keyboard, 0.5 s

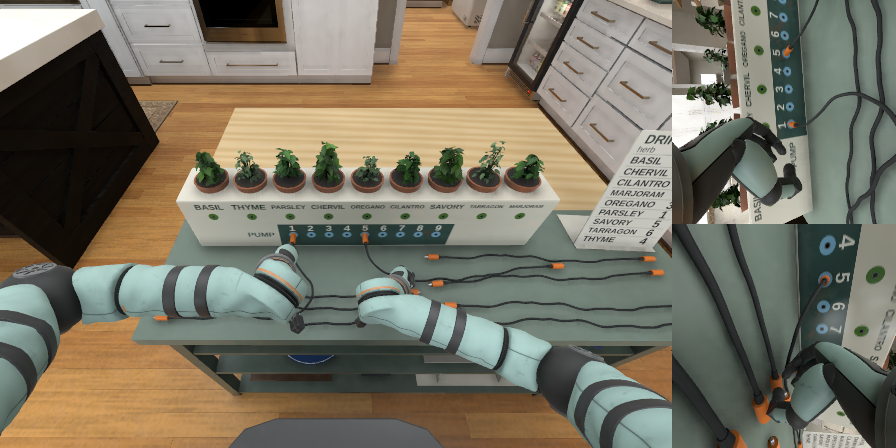R 182 621 327, 64 76 -1, 2 0 100, 8, tips 15 25 90, 15 54 91, 6 36 62. L -133 514 327, -57 77 29, -45 0 -89, 8, tips 14 -25 90, 15 -54 91, 5 -37 62. Base. Head 0 45. Camera 1411, 0 76 65, 100 0 0

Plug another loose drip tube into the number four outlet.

R> d1 w19 q3 x1 thumb -1 0 1
